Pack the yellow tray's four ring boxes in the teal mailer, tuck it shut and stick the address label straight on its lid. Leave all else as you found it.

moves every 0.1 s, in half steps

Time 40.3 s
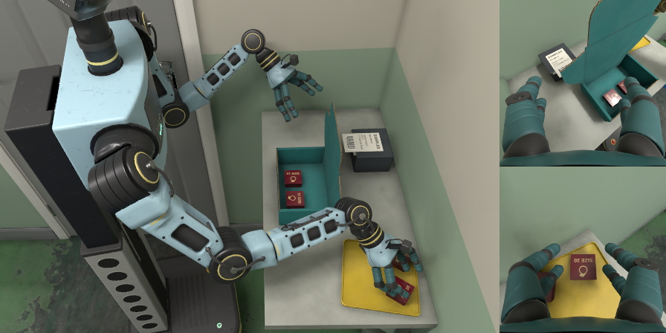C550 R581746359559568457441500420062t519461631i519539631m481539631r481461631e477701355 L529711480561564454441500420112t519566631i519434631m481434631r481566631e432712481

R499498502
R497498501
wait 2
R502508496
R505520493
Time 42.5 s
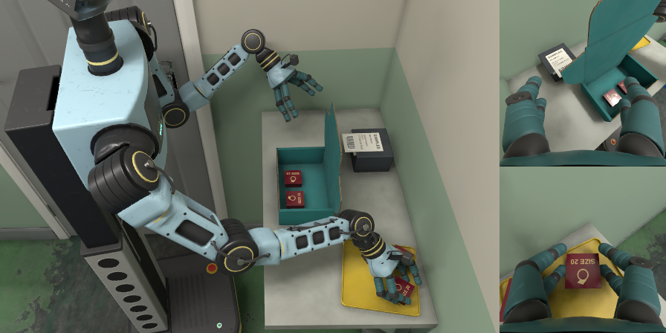C550 R583756358558568456440500420044t519470631i519530631m481533631r481467631e481699359 L529711480561564454441500420112t519566631i519434631m481434631r481566631e432712481

Re508490488
Rm500495500r500504500e513488482
R496488498
R498470499m500495499r500505499
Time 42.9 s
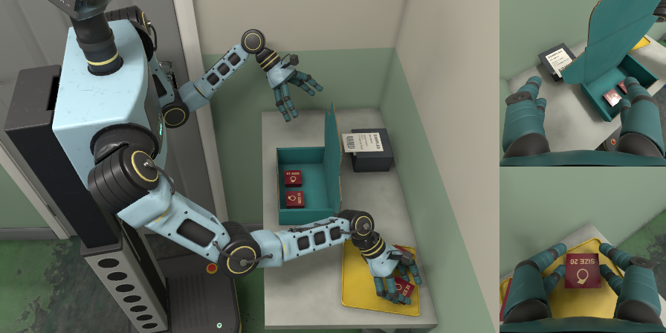C550 R583756358559568456440500420045t519470631i519530631m481532632r481467631e482698356 L529711480561564454441500420112t519566631i519434631m481434631r481566631e432712481

R486446502500498500500
R467424511500494500500m500495499r500506499e471512457
R437420523500488500500
R406436535500484500500m500494499r500506499
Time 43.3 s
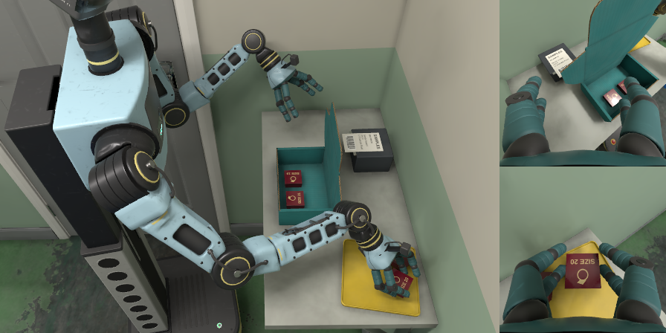C550 R579746359560568458442500418045t519470631i519531631m481532631r481468631e477700350 L529711480561564454441500420112t519566631i519434631m481434631r481566631e432712481

R384456545500480500500r500507499
R373468549500478500500e414526442
R371472554500476500500m500493499e419518446
R374474558499474502500r500508499e425510452
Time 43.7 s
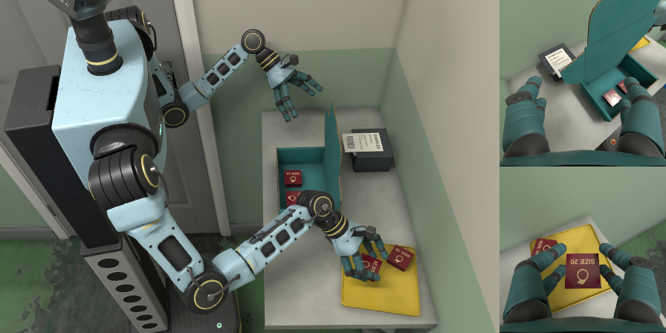C550 R560739367565568466453501412045t519470631i519531631m481532631r481468631e463705339 L528711480561564454441500420112t519566631i519434631m481434631r481566631e432712481

R377476566499472502500e432508461
R382476574499470502500e440504471
R394478586500470500500r500508499e455506489
R411480603500472500500m500492498r500509499e473512512
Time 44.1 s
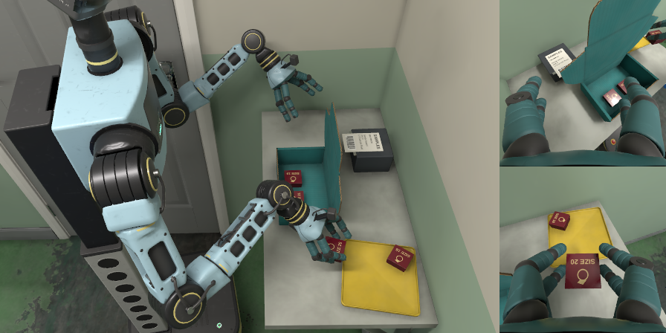C550 R541735379569568477468501405045t519470631i519531631m481532631r481468631e453706334 L529711480561564454441500420112t519566631i519434631m481434631r481566631e432712481

R437486617500474500500e495518541
R462490630500478500500e514524567
R485494638500482500500m500491499r500509499e527522586
R499498640500484500500m500491499e535518599
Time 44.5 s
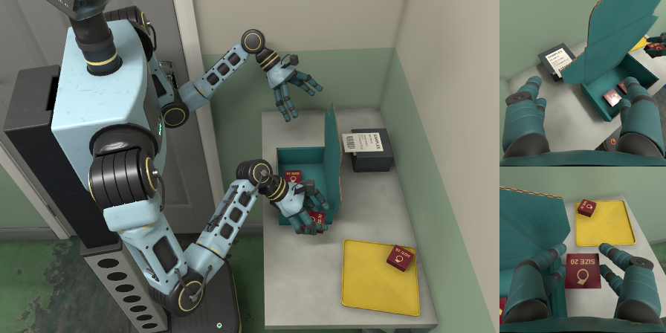C550 R533734399572568486481500402045t519470631i519531631m481532631r481468631e453709343 L529711480561564454441500420112t519566631i519434631m481434631r481566631e432712481

R506498640500484500500r500510499e538510602
R506498638500484500500m500490499e537504604
R506498638502484501500e537496604
R508498639502486501500e534488605
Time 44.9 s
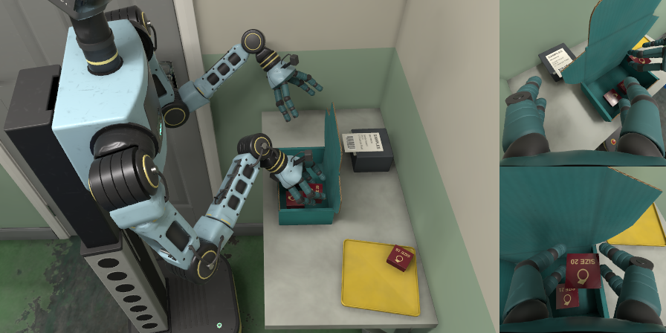C550 R534734422573568492489500401045t519470631i519531631m481532631r481468632e459710360 L529711480561564454441500419112t519566631i519434631m481434631r481566631e432712481

R508502639502486501500r500510498e533480604
R509506637503486499500m500489498e529474603
R510516616503486499500r500511498
R510530577
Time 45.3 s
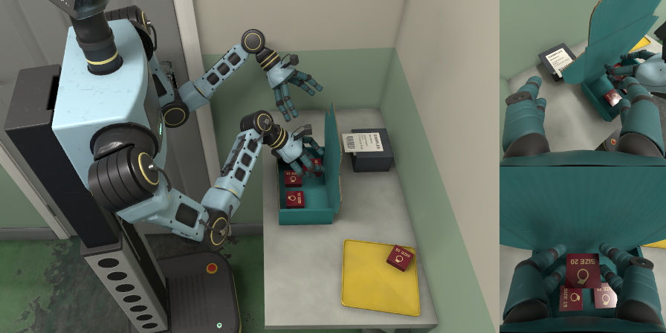C550 R536735445573568497496500400045t519470631i519531631m481532631r481468632e464707377 L529711481561564454441500419112t519566631i519434631m481434631r481566631e432712481

R509532539502494501500
R505524513m500488498
Rr500511497
hold
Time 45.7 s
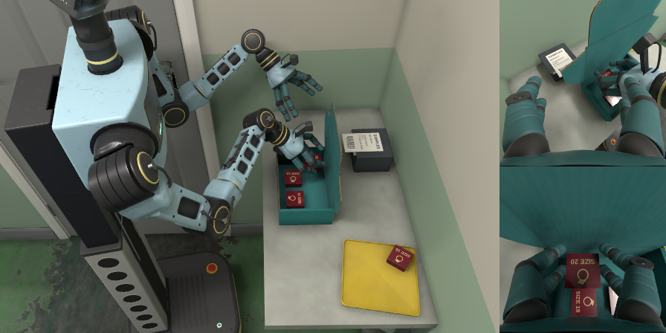C550 R537739450573568499498500400045t519470631i519531631m481532631r481469631e465705381 L529711481561564454441500420112t519566631i519434631m481434631r481566631e432712481

Rr500512497
hold
R499502497m500487498
R499518497e511498496
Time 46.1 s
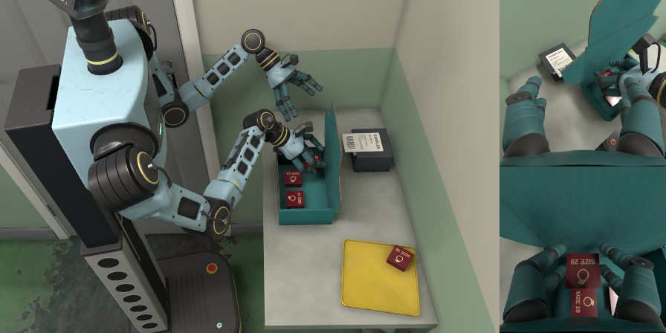C550 R537739450573568499499500400045t519470631i519531631m481532631r481469631e465705381 L529711481561564454441500420112t519566631i519434631m481434631r481566631e432712481

R502540496m500487497e511498496
R504566495e509496500
R506582496m500486497e509494504
R503576497r500513498e508494506
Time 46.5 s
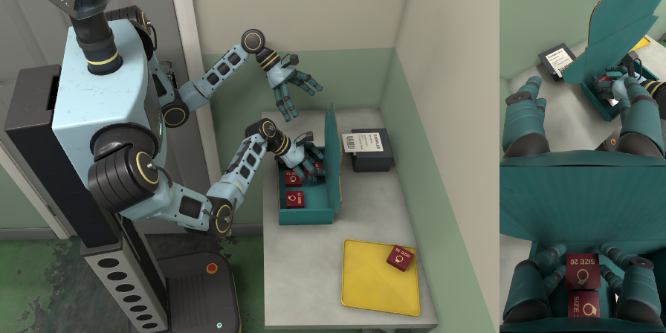C550 R538750450573568499498500400045t519470631i519531631m481531631r481468631e466705381 L529711481561564454441500420112t519566631i519434631m481434631r481566631e432712481

R501560498t500494500i500506500m500493498r500507499
R499536497t500489500i500511500m500499499r500501500
R499518497m500501500r500499500
Rm500502500r500498500
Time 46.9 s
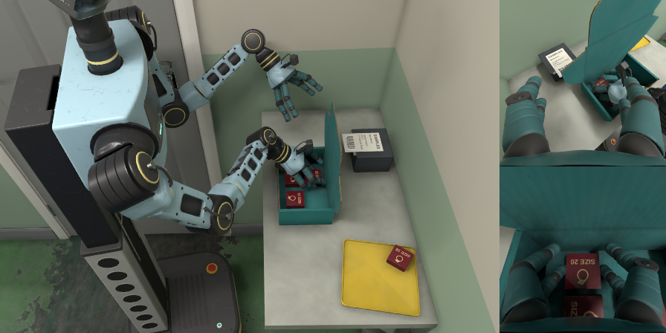C550 R538757450573568499499500400063t519460631i519539631m481533631r481467631e467704382 L529711481561564454441500420112t519566631i519434631m481434631r481566631e432712481

Ri500503500m500503500r500497500
Rm500504500r500496500
Rm500506500r500494500
Rm500506500r500494500
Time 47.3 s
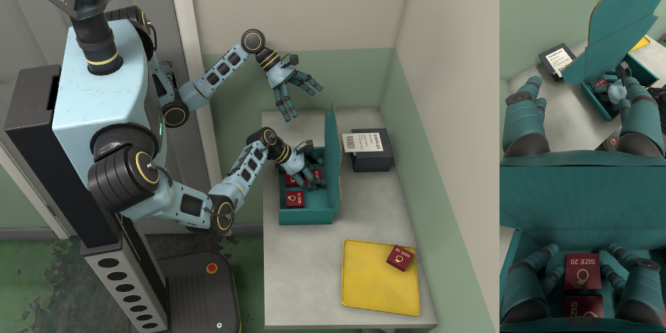C550 R538757450573568499499500400066t519459631i519541631m481537631r481463631e467704382 L529711481561564454441500420112t519566631i519434631m481434631r481566631e432712481

hold
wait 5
R497498497
hold
hold
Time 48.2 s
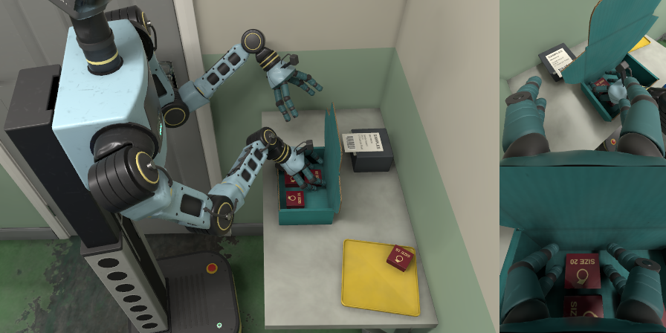C550 R538757450573568499499500400066t519459631i519541631m481541631r481459631e467704382 L529711481561564454441500420112t519566631i519434631m481434631r481566631e432712481

hold
R496480498
R495456498
R492420499e491506491
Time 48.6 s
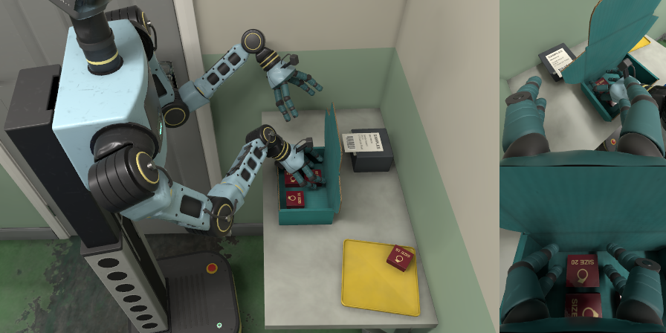C550 R538753450573569499499501400066t519459631i519541631m481541631r481459631e466705381 L529711481561564454441500420112t519566631i519434631m481434631r481566631e432712481

R490394493t500501500i500498500m500498500r500501500e487508490
R488392468500496500500t500504500i500493500m500493500r500507500
R486408437498492499500t500501500i500499500m500499500r500501500
R485440399498488499500t500504500i500494500m500494500r500506500
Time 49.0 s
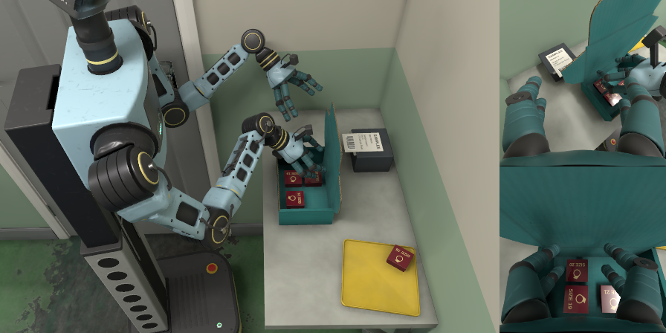C550 R536736445573569502502501400060t519461631i519538631m481537631r481463631e464707376 L528711481561564454441499420112t519566631i519434631m481434631r481566631e432712481

R487468376498486499500t500499500i500502500m500502500r500498500
R487488361500484500500t500499500e474510357
R487496356501484498500t500499500e473498348
R487498356499484497500e470482345
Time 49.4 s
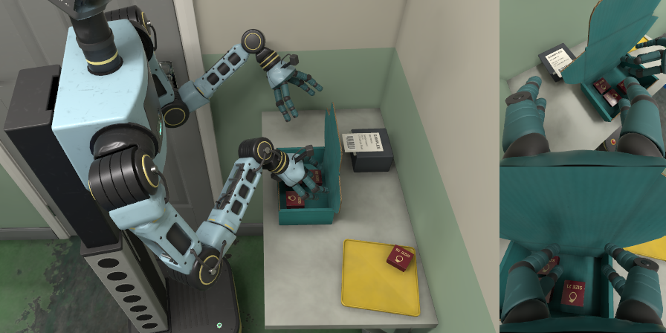C550 R534734423572568509511501401062t519461631i519539631m481538631r481461631e460709354 L529711480561564454441500420112t519566631i519434631m481434631r481566631e432712481

R487498356498484499500e466466345
R487498356498482499500e465448347
R491500358498480499500e468428346
R508504364498474499500
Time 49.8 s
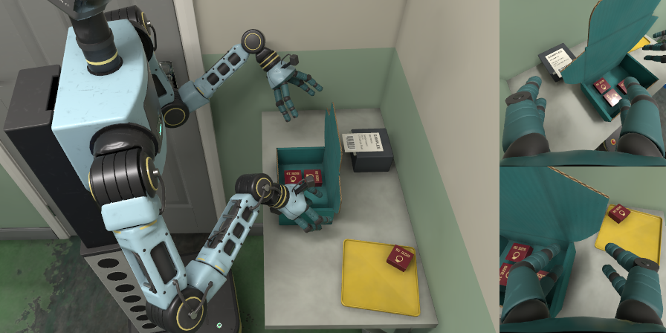C550 R533734399571568516522501402062t519461631i519539631m481539631r481461631e455702328 L529711480561564454441500420112t519566631i519434631m481434631r481566631e432712481

R534508375500468500500
R569514399499462502500
R598520427499458502500
R621522455498456499500
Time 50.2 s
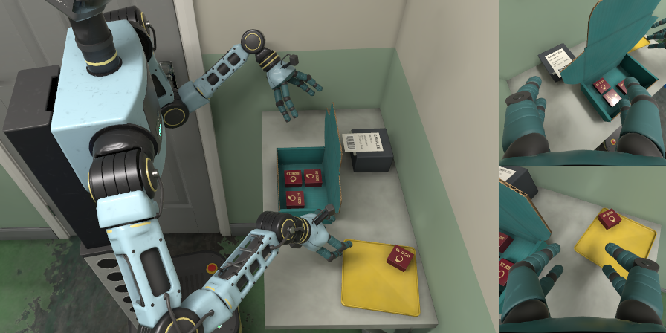C550 R544737384565569531543500410062t519461631i519539631m481539631r481461631e457687311 L529711480562564454441500420112t519566631i519434631m481434631r481566631e432712481

R631524471497458497500
R634526483494462493500
R636526488491466491500
R637528493490468489500
